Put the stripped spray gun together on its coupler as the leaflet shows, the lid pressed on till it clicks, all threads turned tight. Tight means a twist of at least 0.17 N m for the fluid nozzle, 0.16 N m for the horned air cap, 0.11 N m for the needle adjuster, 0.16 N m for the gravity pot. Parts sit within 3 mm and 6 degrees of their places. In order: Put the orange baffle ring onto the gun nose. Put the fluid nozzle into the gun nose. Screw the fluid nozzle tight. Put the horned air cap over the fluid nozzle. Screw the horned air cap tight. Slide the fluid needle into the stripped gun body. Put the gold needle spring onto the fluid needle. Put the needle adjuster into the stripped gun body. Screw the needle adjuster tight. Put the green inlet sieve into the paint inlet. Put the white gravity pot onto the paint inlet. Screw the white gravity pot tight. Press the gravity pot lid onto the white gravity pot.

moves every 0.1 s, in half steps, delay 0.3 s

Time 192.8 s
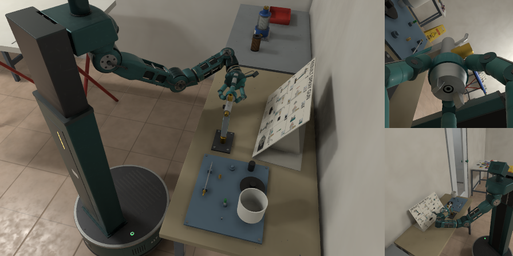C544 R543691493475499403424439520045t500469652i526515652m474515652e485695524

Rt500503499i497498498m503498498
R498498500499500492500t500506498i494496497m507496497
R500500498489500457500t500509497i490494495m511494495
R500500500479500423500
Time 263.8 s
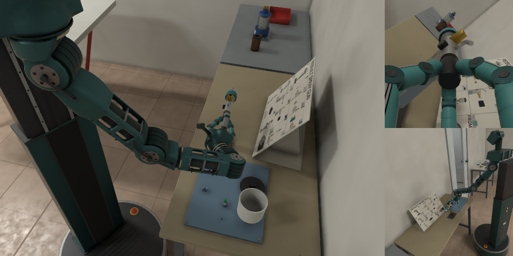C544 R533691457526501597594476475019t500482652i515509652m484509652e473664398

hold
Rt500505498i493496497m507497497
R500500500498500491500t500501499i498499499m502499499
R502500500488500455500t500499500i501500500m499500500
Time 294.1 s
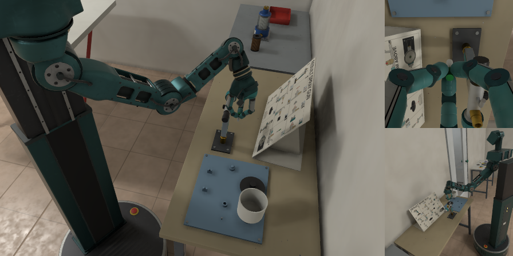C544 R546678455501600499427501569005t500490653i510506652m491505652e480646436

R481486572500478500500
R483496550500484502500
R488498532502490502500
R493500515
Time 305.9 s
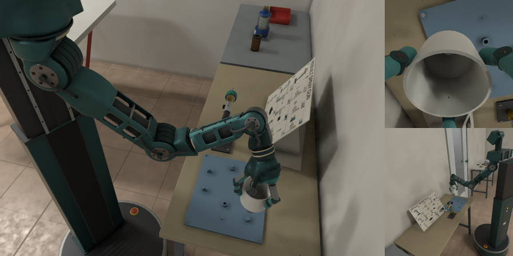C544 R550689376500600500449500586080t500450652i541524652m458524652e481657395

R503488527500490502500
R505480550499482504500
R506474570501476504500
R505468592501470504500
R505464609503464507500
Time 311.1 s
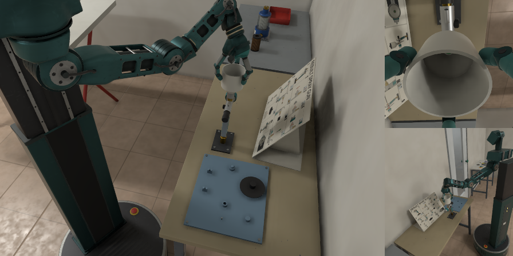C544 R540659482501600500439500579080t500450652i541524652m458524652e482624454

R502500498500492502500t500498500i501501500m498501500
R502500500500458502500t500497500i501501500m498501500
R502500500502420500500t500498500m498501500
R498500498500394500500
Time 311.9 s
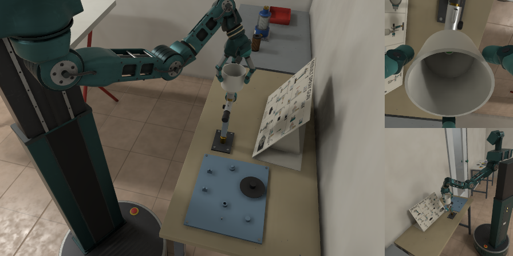C544 R540659482500600500413500549088t500446652i545526652m455526652e481628452

Rt500505500
R500500500500530500500t500505500i499500500m501500500
R500500500500582500500t500501500i499499500m502499500
R500500500500610500500t500504499i494497499m507496499
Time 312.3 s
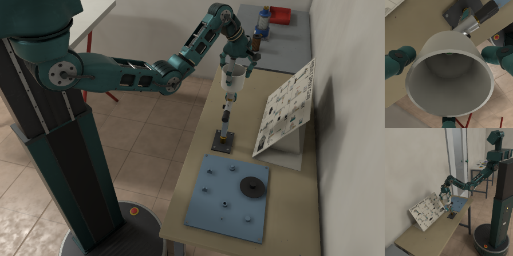C544 R541659482500600500401500486084t500450652i544525652m457525652e480638446

R500500500500616500500t500508499i489494499m511494499
R500500500500610500500t500510499i487493498m512493498
R500500500498604500500
R500500500498582500500t500505499i493496499m506496499
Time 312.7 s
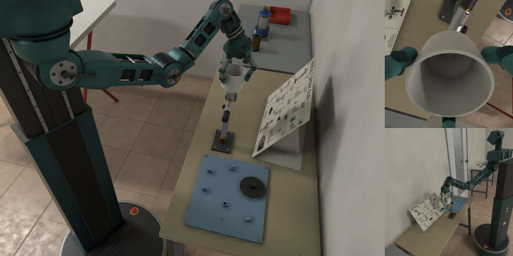C544 R541659482500600501409500541082t500451652i543525652m458524652e480633450

R500500500498542500500t500500499i499500500m501500500
R500500500500512500500t500499500i501501500m499501500
Rt500498500i501501500m498501500
R500500500500480500500t500498500i502501500m498501500
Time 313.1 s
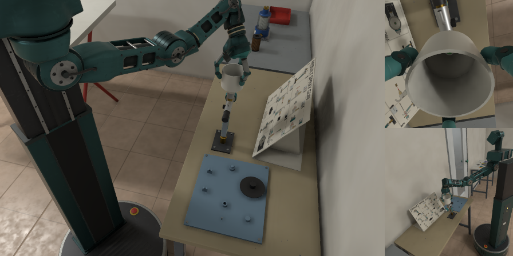C544 R541659482500600500452500588081t500451652i543525652m458524652e483617455

R500500502500440500500t500498500i502501500m498501500
R500500502500408500500i502501500
R498500498500392500500t500499500m498501500
R499500496500386500500t500499500i500500501
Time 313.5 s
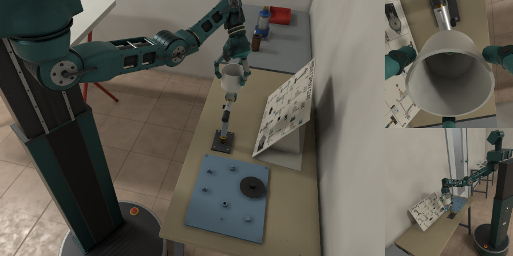C544 R541659482500600500445500584086t500449652i545526652m456525652e484617455

R499500496500384500500i499500500
R500500498500398498500t500504500i496498500m504498500
R502500498500440498500t500505500i496498500
R500500498500494500500t500505500i496497500m504497500
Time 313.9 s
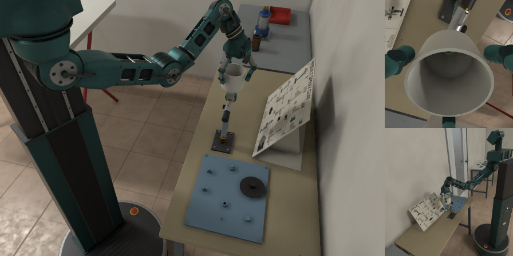C544 R540659482500600500402500522089t500447652i546527653m454526652e480633450

R500500500500554502500t500505500i499500500m501500500
R500500502500596502500t500502500i498499500m503498500
R500500502500614500500t500505499i493496499m508496499
R498500502500614498500t500508499i488493498m512493498
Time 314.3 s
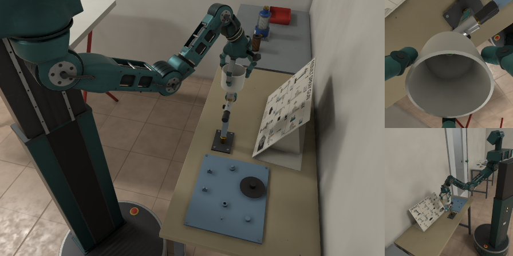C544 R540659482500600500400500492083t500451652i544525653m456525652e480638446

R498500500500608500500t500509499i487493498m512493498
R500500502500598500500t500508499i490494499m509495499
R500498500498566500500t500503500i496498500m504498500
R500498500498530500500t500499500i501500500m499500500
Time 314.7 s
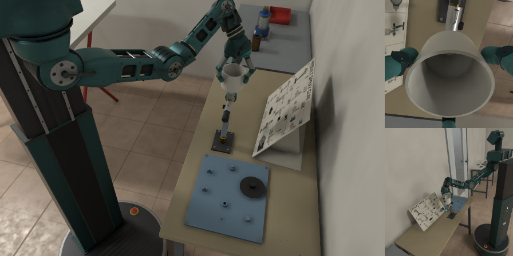C544 R541659482500600501423500564081t500452652i543525652m458524652e481628452

R500500500500506500500t500499500i501501500m499501500
R500500500500496500500t500498500i502501500m498501500
R500500500500464502500t500498500i502501500m498501500
R500500502500426502500t500498500i502501500m498501500
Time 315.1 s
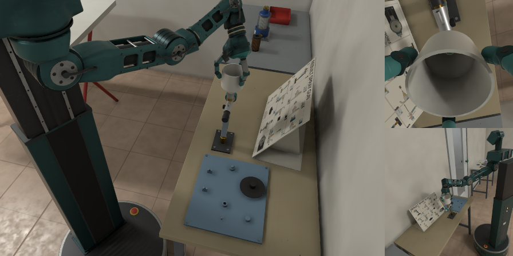C544 R541659482501600500454500589083t500451652i544526652m457525652e484616455

R498502500500398500500
R498500498500388498500t500499500i499500500
R499500496500386500500t500499500
R500500498500386500500t500501500m501500500
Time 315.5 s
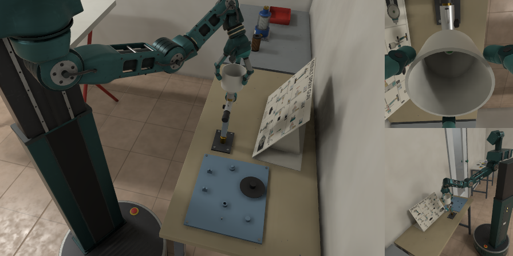C544 R541659483500600500427500568088t500448652i546527652m455526652e482622454

R500500498500414498500t500505500i496497500m504497500
R500500498500460498500
R500500498500520500500t500505500i496497500m504497500
R500500500500572502500t500502500i497498500m503498500
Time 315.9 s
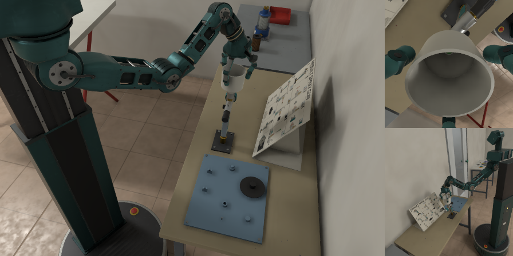C544 R540659482500600500400500494087t500448652i546526652m455526652e480636448

R500500500500604502500t500505499i493496499m508496499
R500500500500616500500t500509499i489494498m512493498
R500500500500612500500i488493498m512493498
R500498500500604500500t500509499
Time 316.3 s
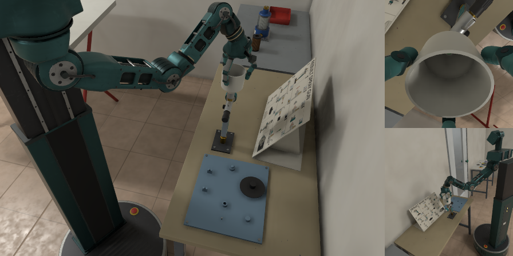C544 R540659482500600500402500517083t500451652i544525652m457525652e480636448

R500498502500588500500
R500498500498552500500
R500498500
hold
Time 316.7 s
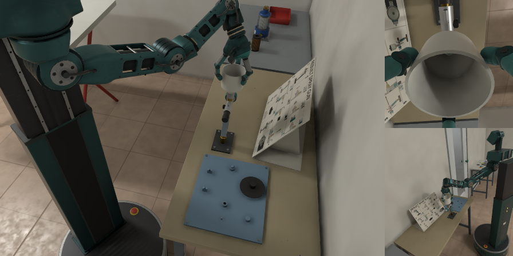C544 R540659482500600500441499581081t500452652i543525652m458524652e482623454

hold
hold
hold
hold
R500496500
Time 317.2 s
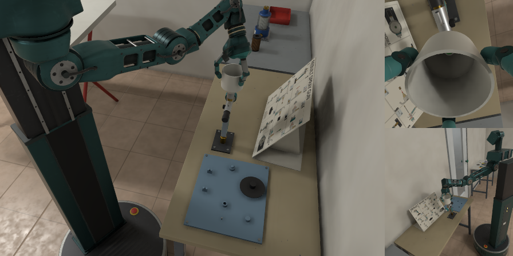C544 R540659482500600500454500589081t500452652i543525652m458524652e484615455

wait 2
Rt500506499i492496499m507496499
R500498500t500501500i498499500m502499500
R500498500500498500500t500499500i501500500m499500500
R500498502500490500500t500499500i501501500m499501500
R500498502500456500500t500498500i501501500m498501500
R500500500500420500500t500498500i502501500m498501500
R498502498500396500500t500498500m498501500
R498502498500388500500
R498502498500386500500i499500500m499501500
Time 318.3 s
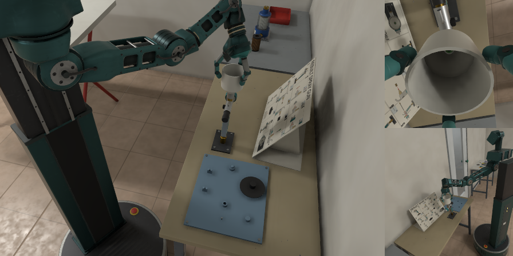C544 R541658483500600500443500582085t500449652i545526652m457525652e483618455

R501500496500388500500t500502500m502499500
R501500496500422498500t500505500i496497500m504497500
Rt500505500
R500500500500530500500t500505500i496497500m501500500
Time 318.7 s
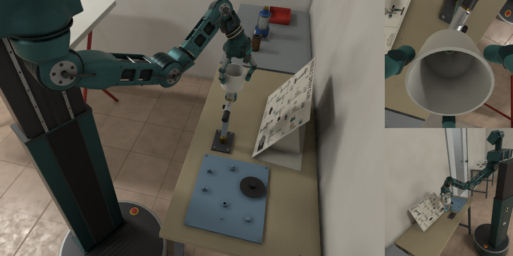C544 R540659483500600500402500520088t500448652i546527652m455526652e480634449

R500500500500582502500t500501500i498499500m502499500
R500500502500610500500t500505499i494496499m508496499
R500500502500616500500t500508498i489494498m512493498
R500500500500612500500t500509498i487493498m513493498
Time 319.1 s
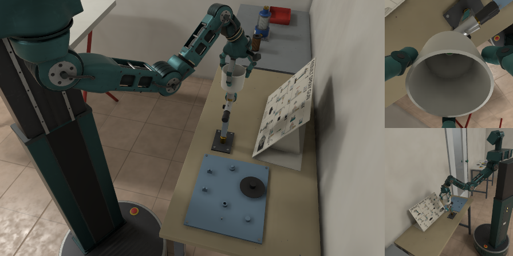C544 R541659482500600500400500493083t500451653i544525652m457525652e480638447

R500498502500604500500t500509499
R500498502498582500500t500505500i493496500m506496500
R500498500498544500500t500501500i499500500m501500500
Rt500499500i501500500m499501500
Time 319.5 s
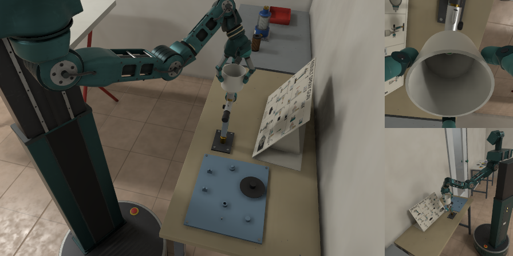C544 R541659482500600501424499566081t500452652i543525652m458524652e481626453

R500500500500500500500t500498500i501501500m498501500
R500500502500478500500t500498500i502501500m498501500
R500500502500440500500t500498500i502501500m498501500
R498500500500408500500t500498500m498501500
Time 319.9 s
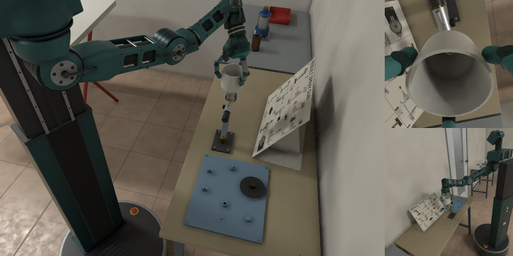C544 R541659482500600500454500589083t500451652i545526652m457525652e484615455

R498500498500392500500i500500499
R499500496500386500500t500499500i499500500
R500500498500386500500
R500500498500398500500t500504500i496498500m503498500
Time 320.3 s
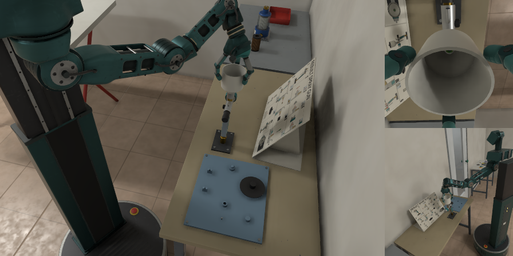C544 R541659482500600500432500573087t500449652i546527652m456526652e481625453

R500500498500440498500t500505500i495497500m504497500
R500502498500494500500t500505500
R500500500500554500500t500501500i501500500m501500500
R500500502500596500500t500503500i496497500m505497500
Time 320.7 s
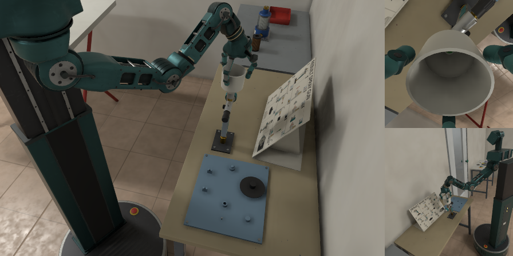C544 R540659482500600500400500494087t500448652i545526652m455526652e480637447

R500500502500614500500t500507499i491495499m510495499
R500500500500614500500t500510499i487492498m513493498
R500500500500608500500
R500500502500600500500t500507499i489494499m509495499
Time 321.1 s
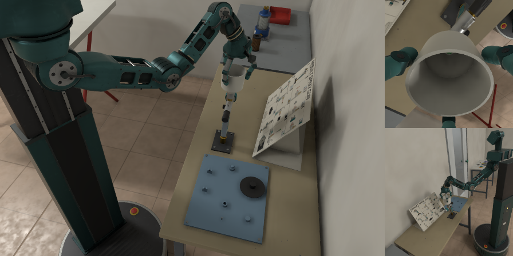C544 R540659482500600500402500520083t500451652i544525652m457525653e480635449

R500500500498566500500t500503500i496497500m504498500
Rt500499500i501500500m499500500
Rt500498500i501501500m499501500
R500500502502496500500t500498500i502501500m498501500
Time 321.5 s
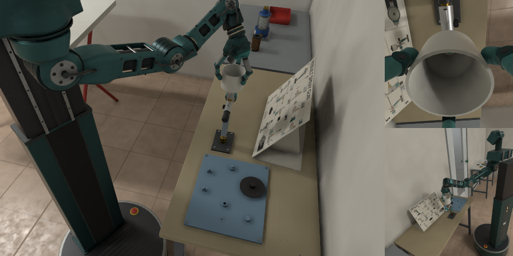C544 R541659482500600501443500582081t500452652i543525652m458524652e483620454

R500500502502466500500t500498500i502501500m498501500
R500500500500426500500t500498500i502501500m498501500
R498502500498398500500
R498500498498388500500t500499500i499500500m499501500
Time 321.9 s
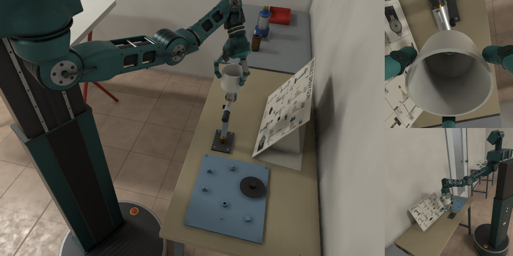C544 R541659482501600500453500588085t500450652i545526652m457525653e484616455

R498500498500386500500t500499500
R501500496500386500500t500501500m501500500
R503500496500414500500t500505500i495497500m504498500
R502500498500458500500
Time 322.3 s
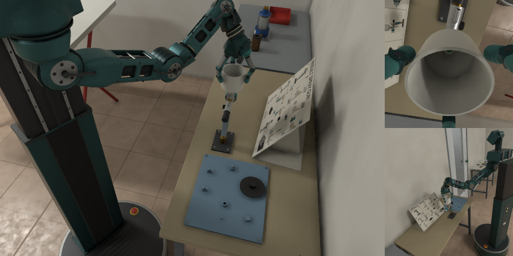C544 R540659483500600500410500543089t500448653i546527652m455526653e480631451

R500500500500518500500t500505500m504498500
R498500500500574500500t500501500i498499500m502499500
R498500502500606500500t500504499i494496499m507496499
R500500502500616500500t500508499i489494499m511494499
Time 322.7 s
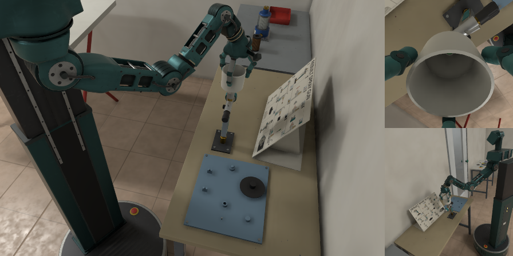C544 R541659482500600500401500485083t500451653i544525652m456525653e480638446

R500498502500614500500t500510498i488493498m512493498
R500498502500606500500
R500498502498588500500t500506499i492495499m507496499
R500498502498552498500t500501500i498499500m502499500
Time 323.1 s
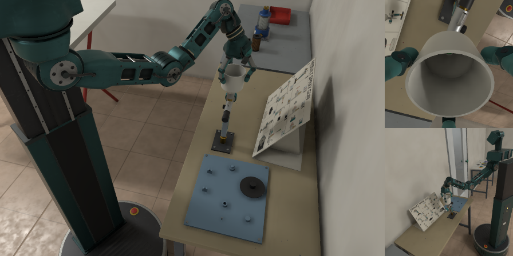C544 R540659482500600500407500537082t500452652i543525652m457525652e480631451

Rt500499500i501500500m499500500
Rt500498500i501501500m499501500
R500498502500488500500t500498500i502501500m498501500
R500500502500450502500t500498500i502501500m497502500
